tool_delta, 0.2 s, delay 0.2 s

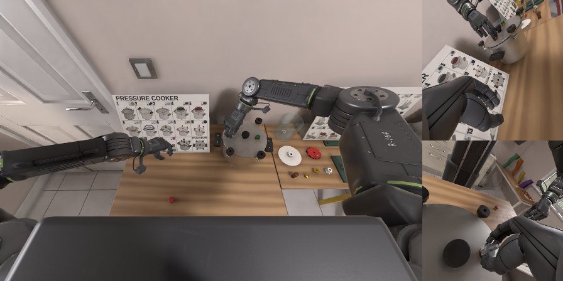R 97 514 358, 0 100 -1, -72 -1 -69, 23, tips 13 22 104, 20 57 105, 6 57 105, -9 34 55, -18 33 50. L -186 525 253, 1 100 0, -71 0 -71, 16, tips 13 -25 105, 20 -54 106, 6 -54 106, -8 -33 56, -18 -33 50. Base. Head 0 58. Camera 678, 0 85 53, 100 0 0

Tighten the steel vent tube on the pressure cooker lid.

R501499499502500571481t501511497i499494498m500494498r500500497l501500498 L501500500500500500501i500500500m500499500r500500500l500500500 B500500500
